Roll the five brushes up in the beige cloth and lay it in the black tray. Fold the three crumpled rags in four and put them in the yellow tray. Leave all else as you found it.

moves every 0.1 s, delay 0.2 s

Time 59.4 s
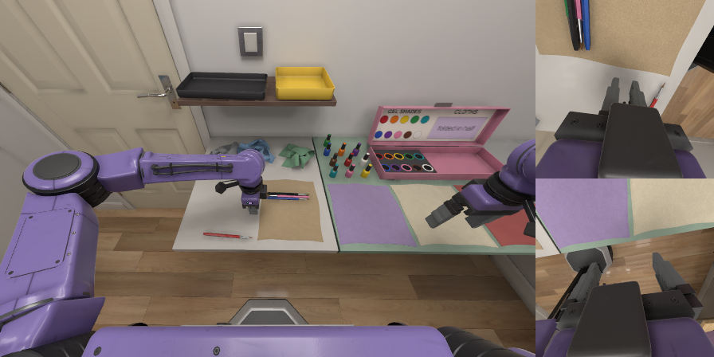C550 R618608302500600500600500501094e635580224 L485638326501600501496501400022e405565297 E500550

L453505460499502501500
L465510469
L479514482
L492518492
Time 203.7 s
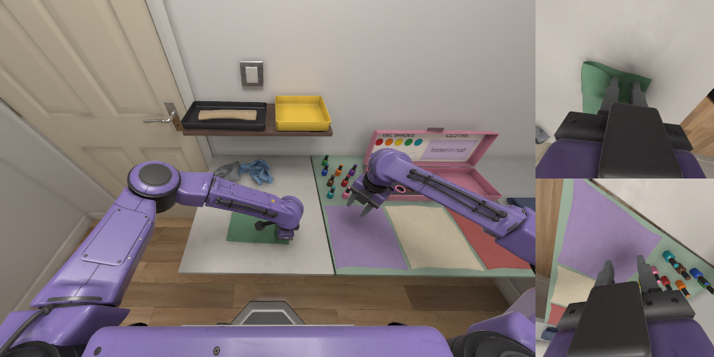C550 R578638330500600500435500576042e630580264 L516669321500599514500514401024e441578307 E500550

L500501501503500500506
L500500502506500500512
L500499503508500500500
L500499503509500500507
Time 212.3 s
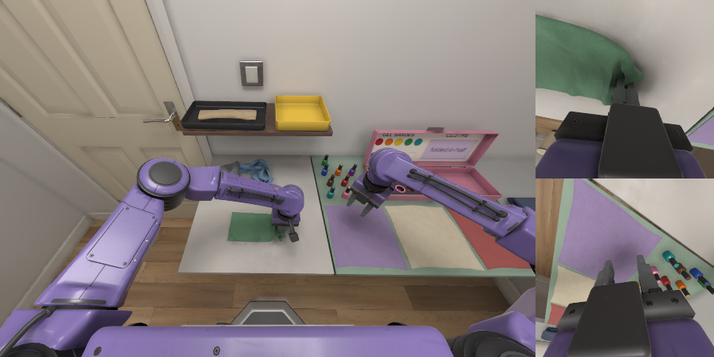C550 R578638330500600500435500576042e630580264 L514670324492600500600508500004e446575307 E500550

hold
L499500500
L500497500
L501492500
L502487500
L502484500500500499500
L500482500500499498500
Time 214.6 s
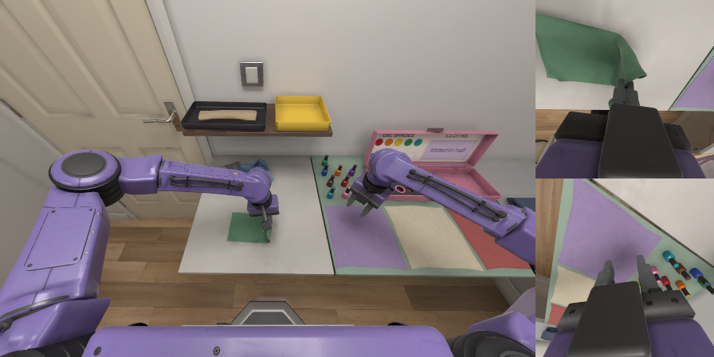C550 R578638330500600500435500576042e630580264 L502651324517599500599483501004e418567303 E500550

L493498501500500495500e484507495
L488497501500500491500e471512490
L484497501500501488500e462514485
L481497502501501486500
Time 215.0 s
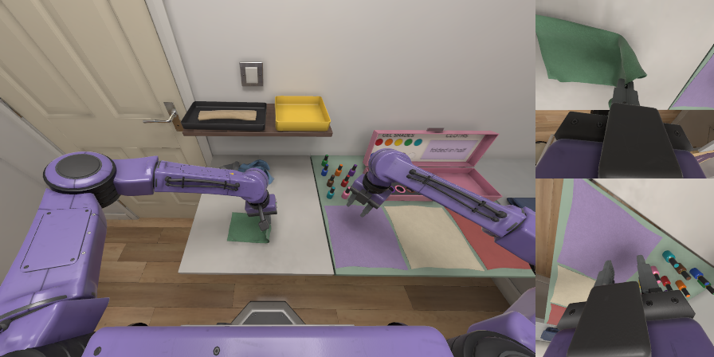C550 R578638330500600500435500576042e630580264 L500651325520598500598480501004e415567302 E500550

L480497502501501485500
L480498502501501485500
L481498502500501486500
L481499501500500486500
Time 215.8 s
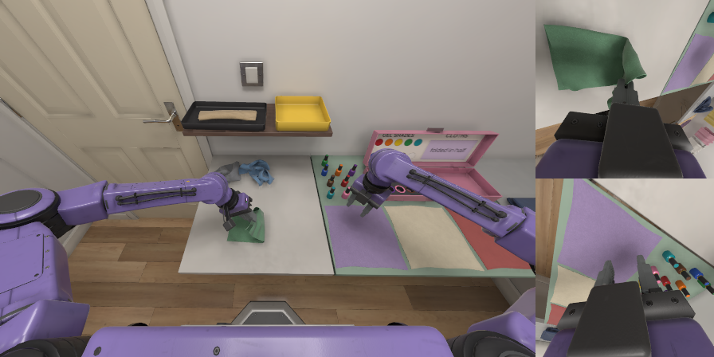C550 R578638330500600500435500576042e630580264 L488650326551586501586449499004e391577288 E500550

L481507502500500488500
L482508502500500488500
L482509502500500488500
L483510501500500488500
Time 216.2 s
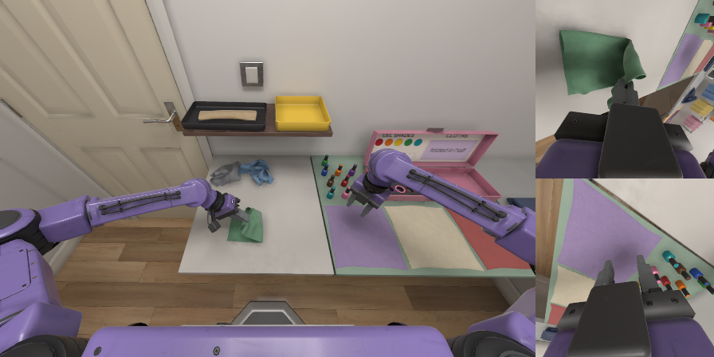C550 R578638330500600500435500576042e630580264 L481652326563578501578437499004e383581280 E500550

L483510501500500488500
L483512501500500490500
L483513501500500492500
L484514501500500494500e497513490
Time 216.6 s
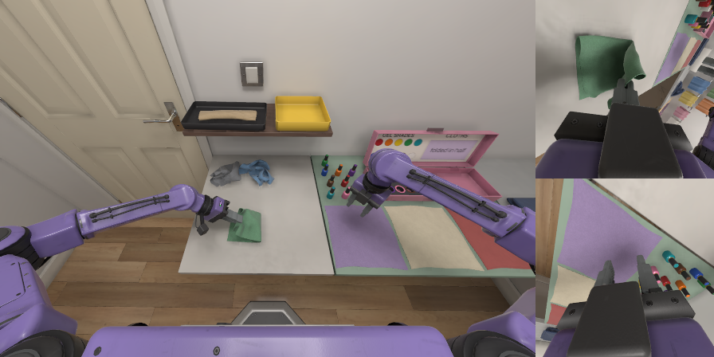C550 R578638330500600500435500576042e630580264 L475655327573568500568427499004e379586273 E500550

L486515501500500495500
L490516501
L495515500500499498500
L498514500
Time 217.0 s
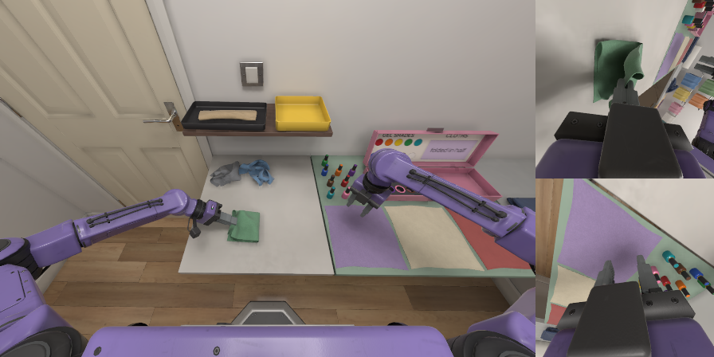C550 R578638330500600500435500576042e630580264 L470660327578563500563422499004e378590269 E500550

L499513499
L499510500
L500508500
L500505500
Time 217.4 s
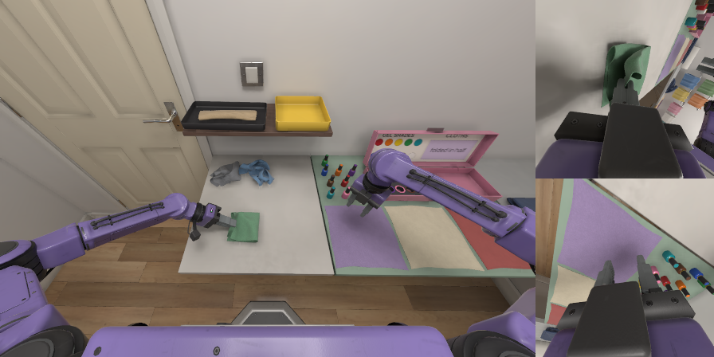C550 R578638330500600500435500576042e630580264 L469665327579562501562421499004e378592269 E500550

hold
hold
hold
L502498500500501500510
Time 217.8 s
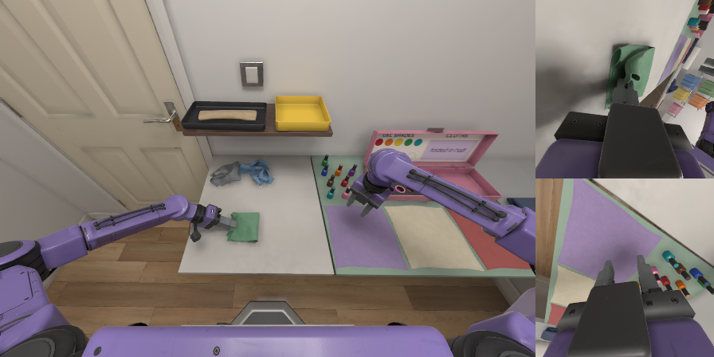C550 R578638330500600500435500576042e630580264 L469666327579562501562421499004e379593269 E500550

L503496500500501499518
L504495500
L503496500500500500500
L503496500
hold
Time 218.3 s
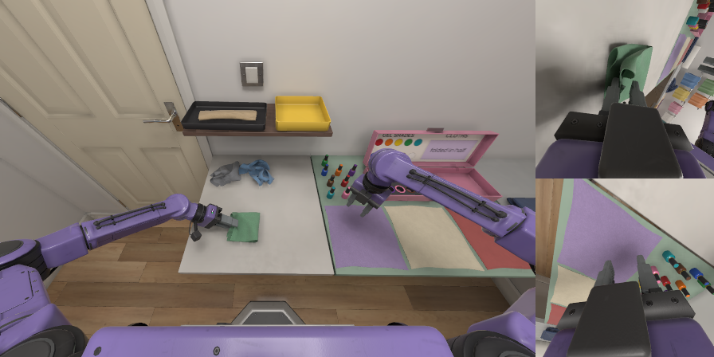C550 R578638330500600500435500576042e630580264 L469665327579561500561421499022e379593269 E500550

hold
L500500500
hold
L499500500
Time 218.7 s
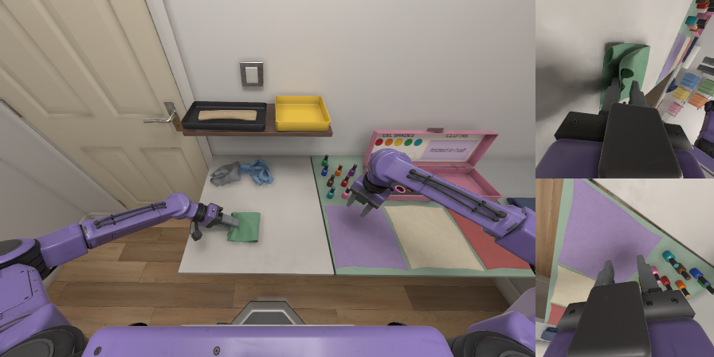C550 R578638330500600500435500576042e630580264 L470665327579562500562421499022e379593270 E500550

L497499500
L494498500500500500503
L491497500
L488496499
L486496500
L485496500
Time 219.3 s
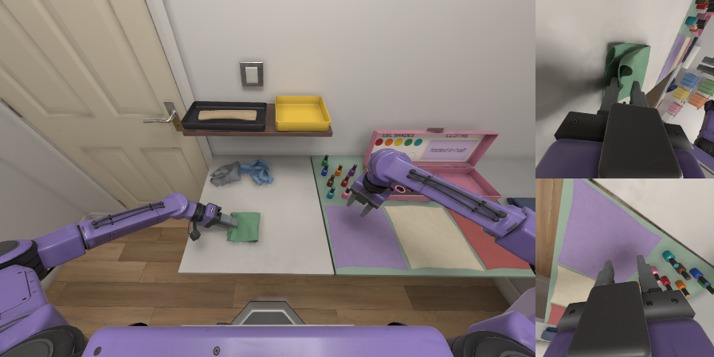C550 R578638330500600500435500576042e630580264 L469664327579562500562421499025e378592269 E500550

L487497500
L490497500
L494498500
hold
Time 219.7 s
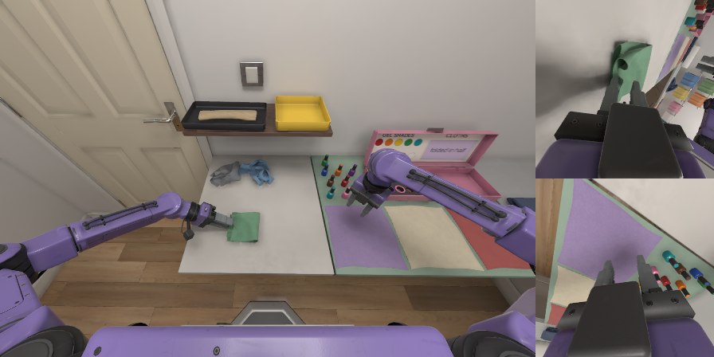C550 R578638330500600500435500576042e630580264 L464663327579562501562421499025e376591266 E500550

hold
hold
R489502500500497500500 L498499500
R477505500500493500500 L496498500
R459508500500488500500e487509525 L492495500
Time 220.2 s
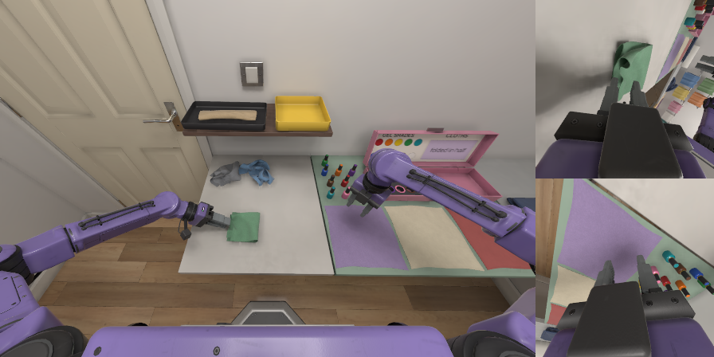C550 R578638330500600500435500576042e630580264 L462662327579562500562421499025e376590266 E500550

R447511500501485500497 L489493500
R439513500501482500500 L487492500
R437514500501482500500 L486491499500500500503
R436514500500482500500e468514540 L485491500501500502500
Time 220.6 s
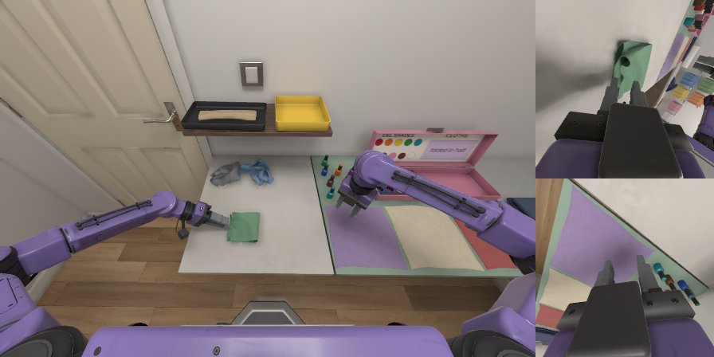C550 R567641330500600499427500568039e626582271 L460661327579562501562421499025e375589264 E500550

R436515499500482501500e464517538 L483490501501501504500
R436515499501482502500e462517535 L481490502501502508500
R436515499501483502500e460516532 L479491504502503512503
R436515498501484502500e459515529 L477491507502503514500
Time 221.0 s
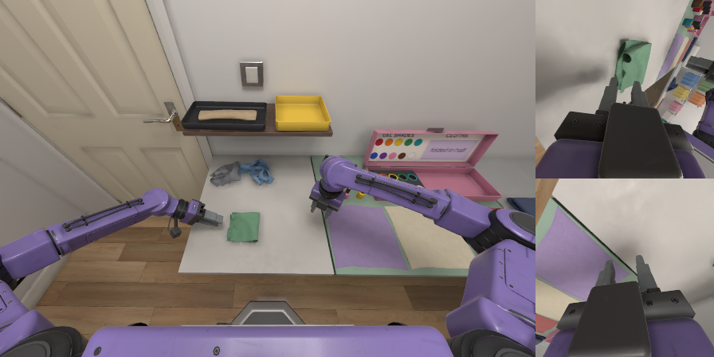C550 R545646329500600500414501551039e616586285 L455658327577563501563423498028e373587261 E500550

R436514497501484503500e457515526 L475490509502503515500
R436515497501484503500e454516523 L474489511502503516500
R437516497501483503500e452517520 L474488513503503517505
R439518497501482503500e452517516 L476486515503504518500
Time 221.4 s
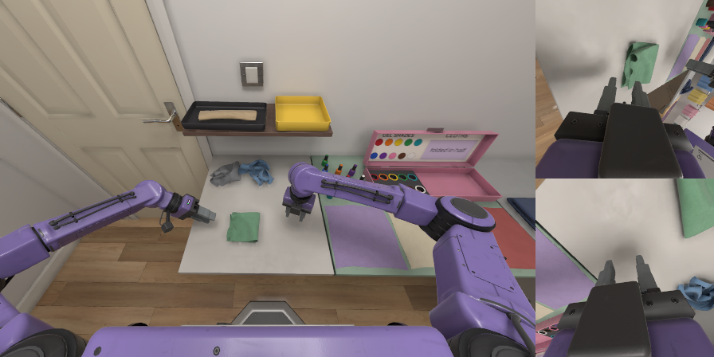C550 R523651329498600500405498533039e601592295 L447655329567574500574433495031e372584260 E500550

R442519498501481503500e454518511 L479484516503504519500
R452520498501484503500e461517506 L484483516503506521500
R464520499501489502500e469515502 L490483515503507522500e507494519
R475519500501495502500e478513500 L494483514503508522500
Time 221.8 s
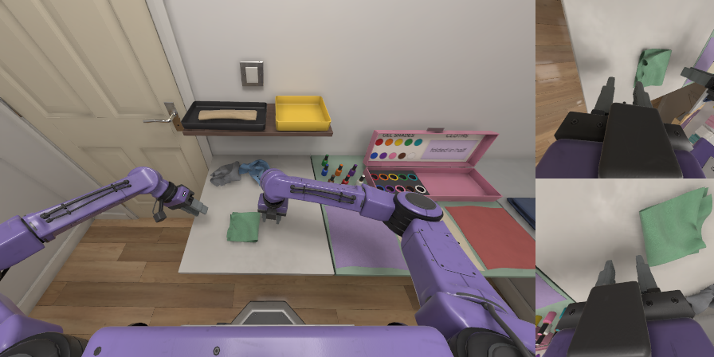C550 R502657328495600500401495512039e584597302 L439650334551586500586450489036e373580262 E500550

R482518501 L496483513503508521500
R489515501 L496485511502507518500
R494512500 L497488508501505514500
L498493504501503509500
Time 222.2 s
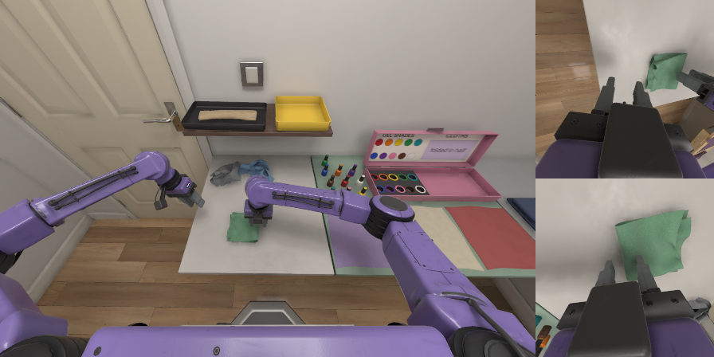C550 R491664327494600500400494502039e574602302 L435644339527596500594474480036e376578269 E500550

hold
R500501500 L500499500
hold
hold
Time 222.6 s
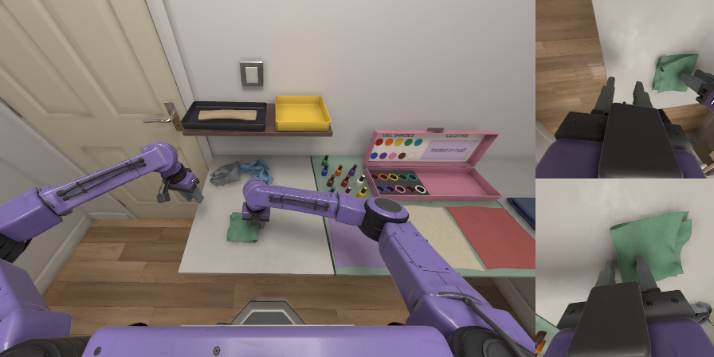C550 R489667327493600500400493502039e572603302 L434641341514599501596486475036e378576272 E500550

R500502500
R501505500
R501507500
R501507500
R500507500
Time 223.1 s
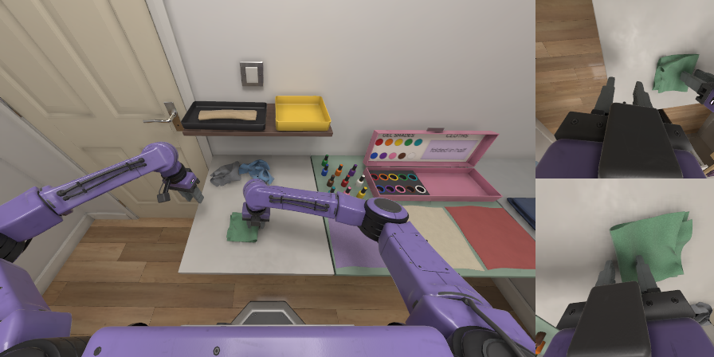C550 R489667327493600500400493502039e572603302 L434641341514599501596487475036e378576273 E500550

R500506500
R500504500
R500502500
hold
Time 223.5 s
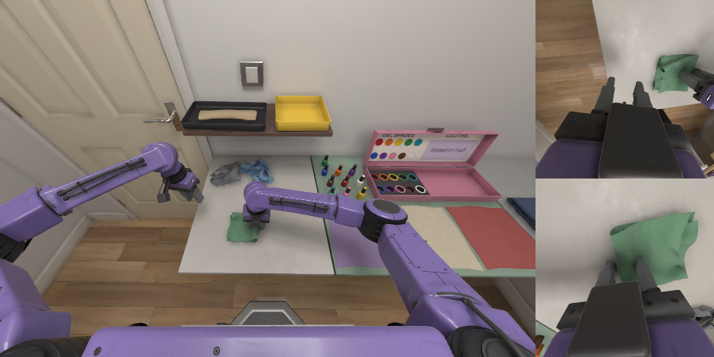C550 R489670327493600500400493502039e572604301 L434641341514599501596487475036e378576273 E500550

hold
R499501500500500500495
R498501500500500501500
R497500500500500501496
R497500500500500501500
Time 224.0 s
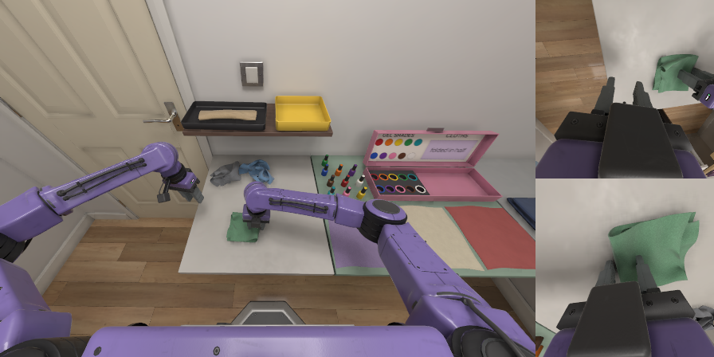C550 R489670327493600500400493502034e572604301 L434641341514599501596487475036e378576273 E500550

R497500500500500502495e500505498
R497500500
R497500500500500502495
R497500500500500502500
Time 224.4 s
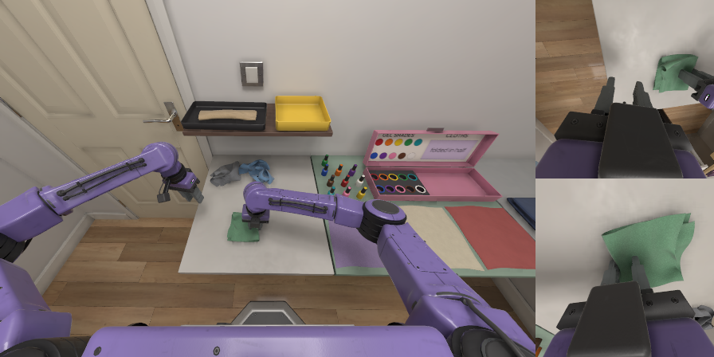C550 R488670327491600500400491503026e572605301 L434641341514599501596487475036e378576273 E500550

R497501500500500502496
R497501500500500502500
R497501500500500501494
R497501500
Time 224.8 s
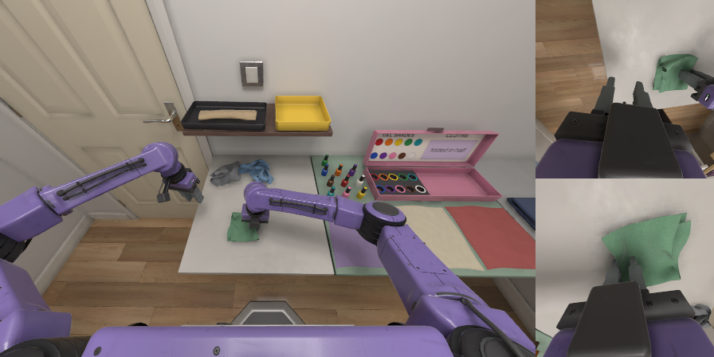C550 R487670328489599500401489503018e572606301 L434641341514599501596487475036e378576273 E500550

R496501500500500500496
hold
R496501500500500500496
hold
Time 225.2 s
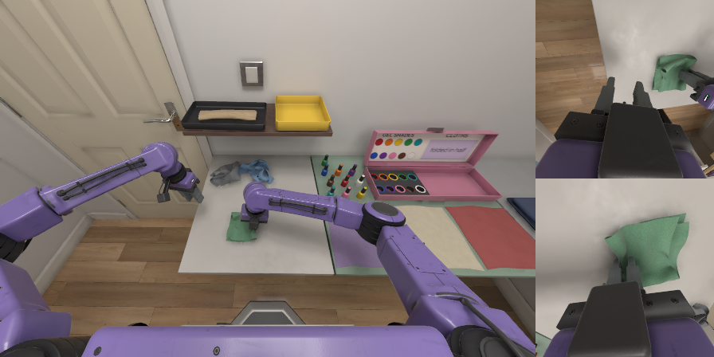C550 R486670328488599501401488502011e572606301 L434641341514599501596487475036e378576273 E500550

R497502500
hold
R498503500500500500497
hold
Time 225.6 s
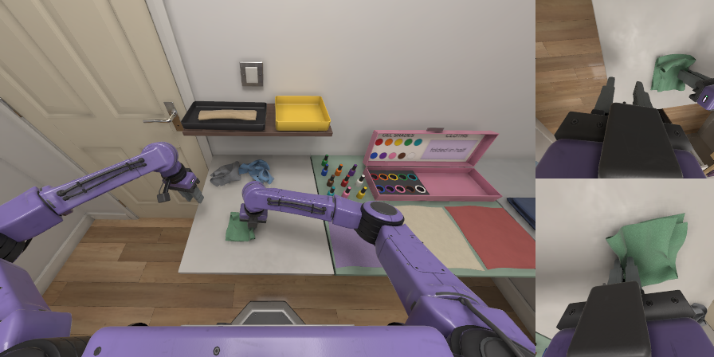C550 R485670328488599501401488502009e571606301 L434641341514599501596487475036e378576273 E500550

hold
L500500501
R502504500499500499497
R502504500499500499504
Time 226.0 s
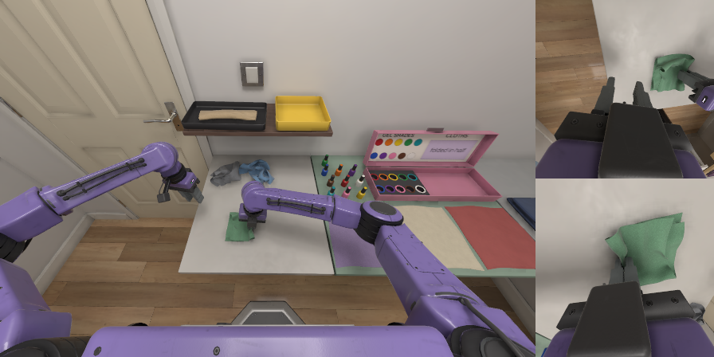C550 R485669328488599501401488502006e571606301 L434641341514599501596487475036e378576273 E500550

R502504500499500499504
hold
hold
R501501500500500498500
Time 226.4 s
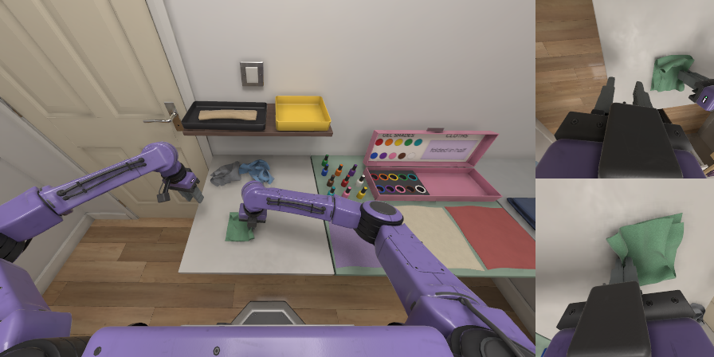C550 R485669328488599500401488502005e571606301 L434641341514599501596487475036e378576273 E500550

R501498500500500496500
R500493500500500494500
R500488500500500492500e487490505
R499484500500500492500e486489505
R498482500499501493500
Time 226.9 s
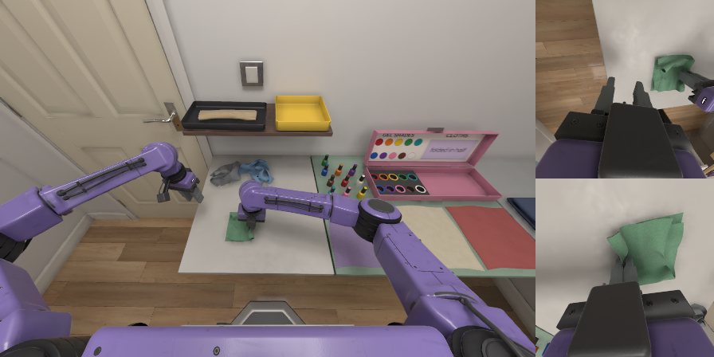C550 R485668328492600500400492502005e569604302 L434641341514599501596487475036e378576273 E500550

R497479501499503495500
R496476501499505497500
R495473501500507499500
R495471501500507500500e496485505
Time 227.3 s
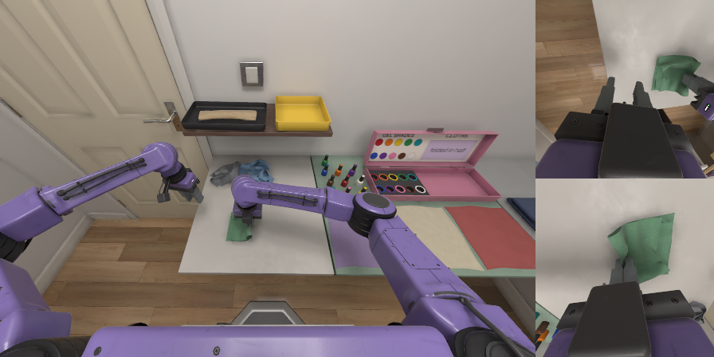C550 R484662328500600500400500504005e565600304 L434641341514599501596487475036e378576273 E500550

R496471502500507500500e497486504
R497471503500508500500e497485504
R499474504500511500500e498484504
R501476504500513500500
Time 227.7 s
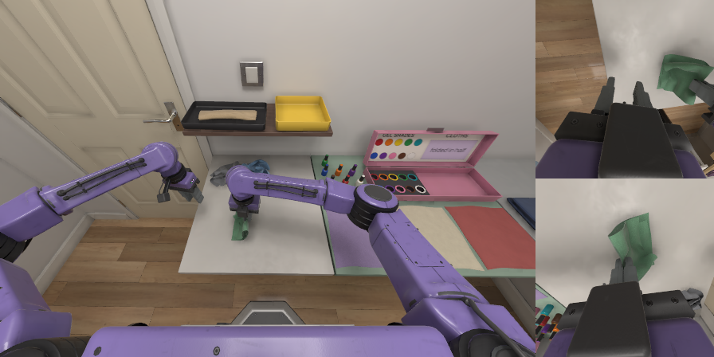C550 R482652328500600500401500513005e563594306 L434641341514599501596487475036e378576273 E500550

R503478505500515500500
R506479506500515500500
R508480507500516500500
R511481507500516500500
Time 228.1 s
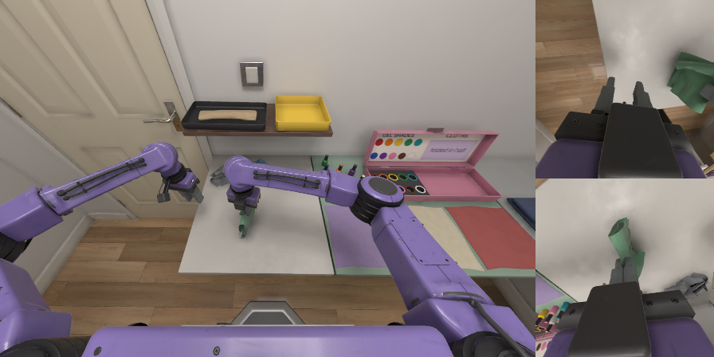C550 R483644330500600500404500528005e563589307 L434641341514599501596486475036e378576273 E500550

R513482508500516500500e511487501
R515483509500516500500e510490501
R517485510500516500500
R517487510500516500500
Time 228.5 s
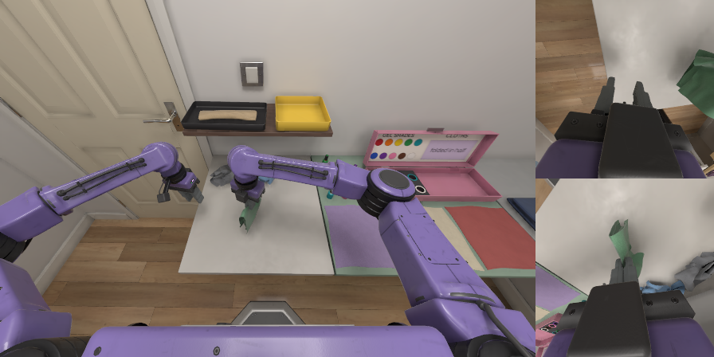C550 R486637332500600500411500546005e566583308 L434641341514599501596486475036e378576273 E500550

R516490509500513500500
R513493507500510500500
R509496504499506499500
hold
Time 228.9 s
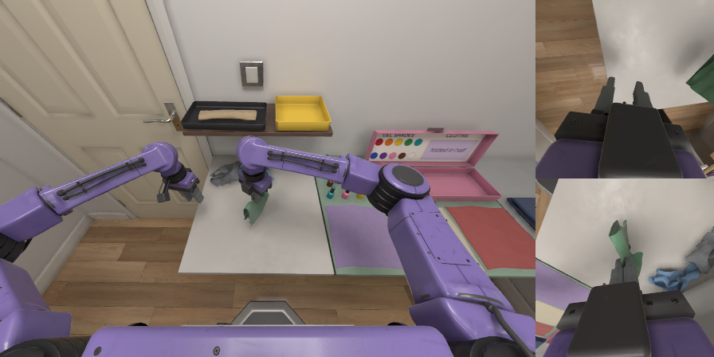C550 R492633336500600500420500561005e571580308 L434641341514599501596486475036e378576273 E500550

hold
hold
hold
hold
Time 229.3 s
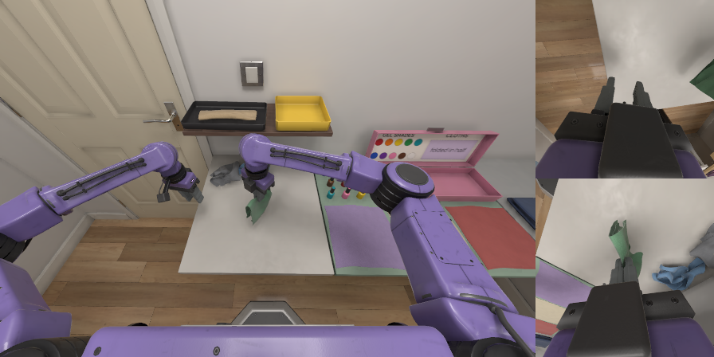C550 R494632336501600499423501564005e572578307 L434641341514599501596486475036e378576273 E500550

hold
hold
R501498500501501501500
R504492500502503501500
